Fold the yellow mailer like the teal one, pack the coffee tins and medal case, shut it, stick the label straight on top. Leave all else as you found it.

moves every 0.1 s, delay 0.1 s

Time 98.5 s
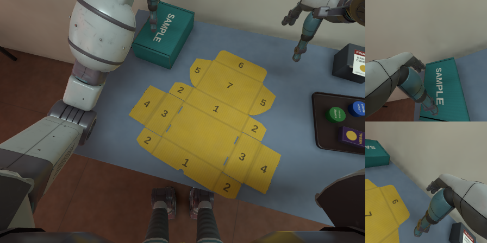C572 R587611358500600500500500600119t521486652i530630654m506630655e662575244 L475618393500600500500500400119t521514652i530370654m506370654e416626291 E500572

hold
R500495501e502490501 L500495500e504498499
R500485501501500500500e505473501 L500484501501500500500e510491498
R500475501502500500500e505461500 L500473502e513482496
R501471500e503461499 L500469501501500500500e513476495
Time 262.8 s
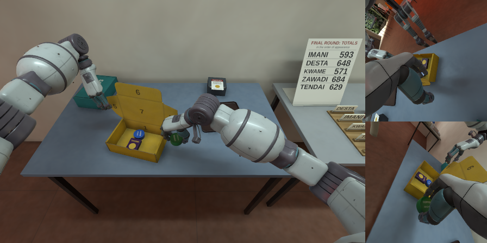C547 R489653370505599516405500531051t522521653i530592655m505591655e608622300 L403639415508595530453477585064t521484653i530399655m506400655e394573315 E490547

R458501527500497500500
R459502530501497501500
R460506530501498501500
R467518526
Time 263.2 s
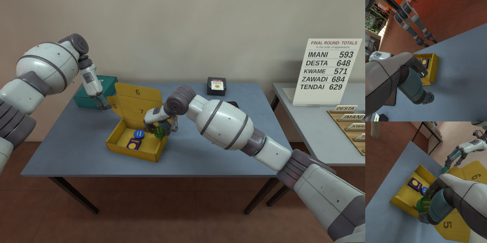C547 R470654382505599516404500527051t522521653i530592655m505591655e588623312 L403639415508595530453477585064t521484653i530399655m506400655e394573315 E490547

R476531519t500512498i499492498
R488544510
R497547503
R501537500
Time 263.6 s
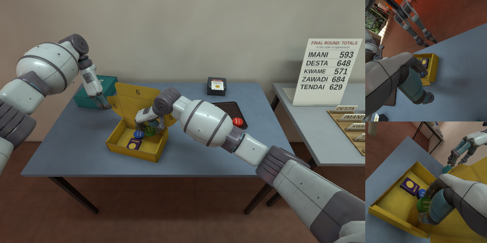C547 R459666390505599516404500526051t522521653i530592655m505591655e575624314 L404639415508595530453477585064t521484653i530399655m506400655e395573315 E490547

R502523500
R501514499
R501511499
hold
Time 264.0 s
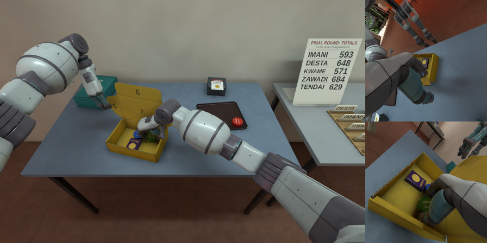C547 R459678391504598517404500527051t522521653i530592655m505591655e574628311 L403638415508595530453477585064t521484653i530399655m506400655e394573315 E490547

hold
hold
hold
hold
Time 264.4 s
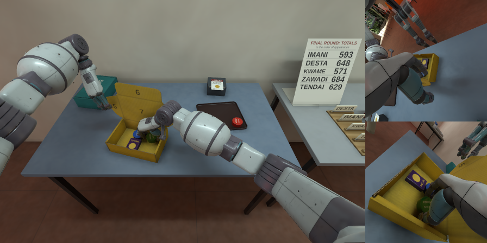C547 R458678391503598518404498527051t522520653i530592654m505590654e574628311 L403639415508595530453477585064t521484653i530399655m506400655e394573315 E490547

hold
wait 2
Rt499508499i500495499m501498499
R501505499t500501500i500499500m500499500
Rt500499500i500501500m500501500
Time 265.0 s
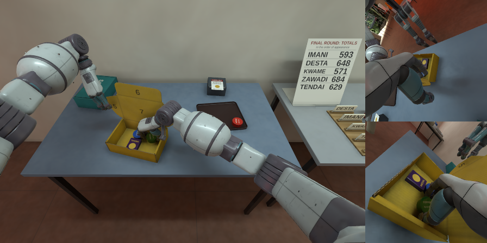C547 R459678391503598518404498527051t522520653i530592654m505591654e574628311 L403639415508595530453477585064t521484653i530399655m506400655e394573315 E490547

hold
Rt500499500i500501500m500502500
Ri500501500
Rt500496500i500505500m500505501
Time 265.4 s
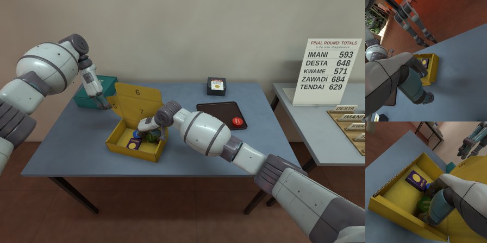C547 R459678391503598518404498527054t522518653i530594655m505591654e574629311 L403639415508595530453477585064t521484653i530399655m506400655e394573315 E490547

Ri500504500m500506501
Rt500497500m501507501
Rt501500500m501507501
R500497500t500501500
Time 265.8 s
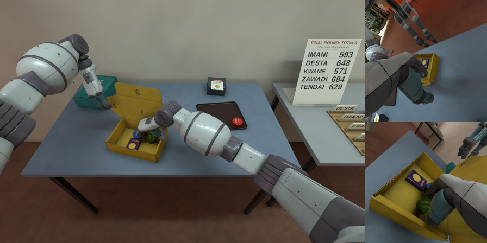C547 R459678391503598518404498527061t522515653i530597655m505595654e574629311 L403638415508595530453477585064t521484653i530399655m506400655e394573315 E490547

R500479500m500505501
R499460500t500501500m500501500
R500449498i500501500
R506453492t500498500i500504500m500502500
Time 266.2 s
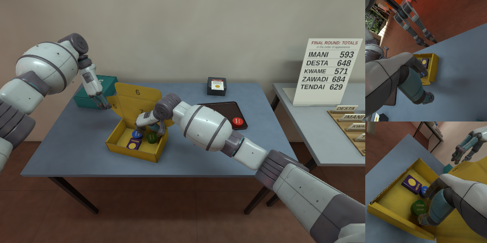C547 R459666390504598518404499526063t522516653i530598655m505599655e575626313 L403638415508595530453477585064t521484653i530399655m506400655e394573315 E490547

R517462485499501499500t500495500i500507500m500506500
R529473479499502500500t499492500i500510500m500509500
R538487474499503500500
R543497472500504500500
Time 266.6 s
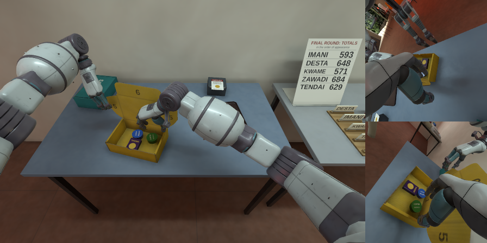C547 R468651383504598517404499528075t521510653i530606655m505606655e584623313 L404639415508595530453477585064t521484653i530399655m506400655e395573315 E490547

R545501471500504500500t500498500
R546501474499503500500e547495476
R548501480499503499500
R550502488499504499500
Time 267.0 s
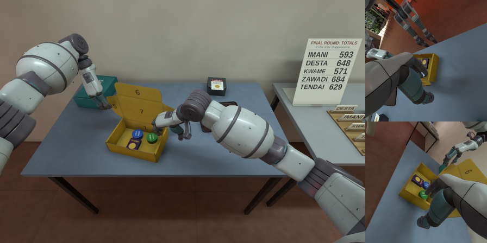C547 R487651372505598518406499533081t521507653i530608655m505608655e604623303 L403638415508595530453477585064t521484653i530399655m506400655e394573315 E490547

R551502499499504500500
R550501510499504500500
R548501519499503500500
R546501524499503500500
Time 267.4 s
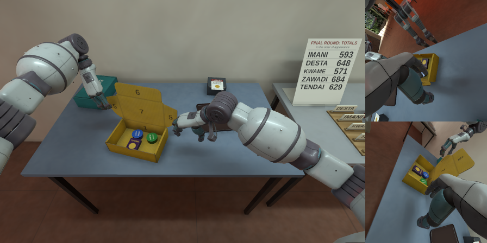C547 R509651372506598517408499539081t521507653i530608655m505608655e622617294 L403638415508595530453477585064t521484653i530399655m506400655e394573315 E490547

R545501527499504499500
R544500528500504499500
R544500527500504500500
R544500527500504500500
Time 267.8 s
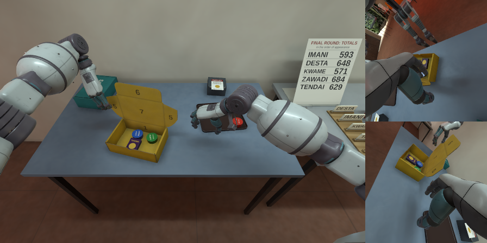C547 R529651384507598516410500544081t521507653i530608655m505608655e631609291 L403639415508595530453477585064t521484653i530399655m506400655e394573315 E490547

R544501528500504500500
R544501528500504500500
R544500528500503499500
R544500528501503499500
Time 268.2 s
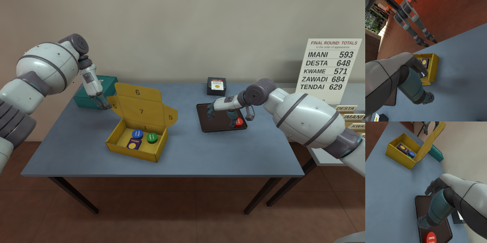C547 R548651396508599515413500549081t521507653i530608655m505608655e637604289 L403639415508595530453477585064t521484653i530399655m506400655e394573315 E490547

R544502528501504500500
R544505527500504500500
R543508527500504499500
R543510527500504499500
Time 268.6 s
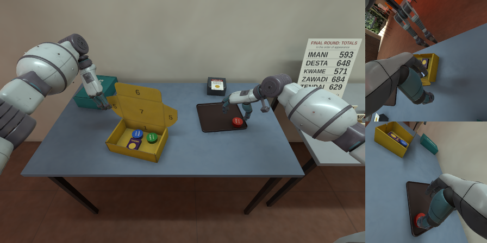C547 R568653408508599515415499553081t521507653i530608655m505608655e639600290 L403639415508595530453477585064t521484653i530399655m506400655e394573315 E490547

R542513526500504500500
R535511522501503500500
R519506512501502499500
hold
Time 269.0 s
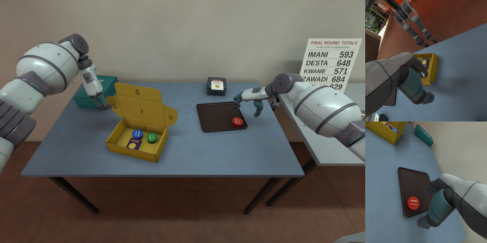C547 R584657419509599514418499557081t521507653i530608655m505608655e638600292 L403639415508595530453477585064t521484653i530399655m506400655e394573315 E490547

hold
hold
hold
R491513500t500502500i500499500m501499500
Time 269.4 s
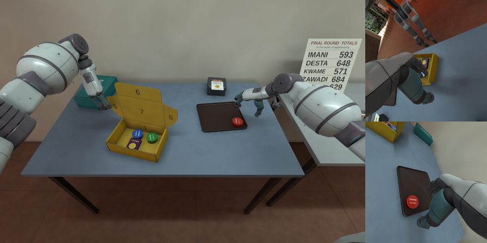C547 R584657419510598514418500558081t521507653i530608655m505608655e638600292 L403639415508595530453477585064t521484653i530399655m506400655e394573315 E490547

R483525500t500505500i500496500m501496500
R479530500i500497500m500499500
R481527502t500501500i500499500m500499500
R487527501t500501500i500499500m500499500
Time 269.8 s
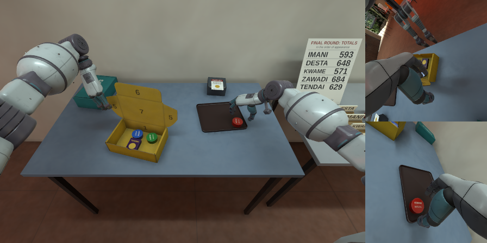C547 R577667419510599514418500558074t521511653i530605655m506606655e634604293 L403639415508595530453477585064t521484653i530399655m506400655e394573315 E490547

R496528499t500505500i500496500m500497500
R500523499t500501500i500498500m500499500
R501516499t500503500i500498500m500499500
R500508500t500498500i500501500
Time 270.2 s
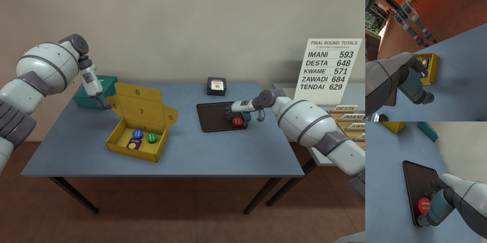C547 R575678419510598514419500558070t521514653i530603655m506605655e629609293 L403639415508595530453477585064t521484653i530399655m506400655e394573315 E490547

hold
hold
Rt500502500i500498500m500498500
Rt500506500i500494500m500495500
Rt500509500i500491500m500491500
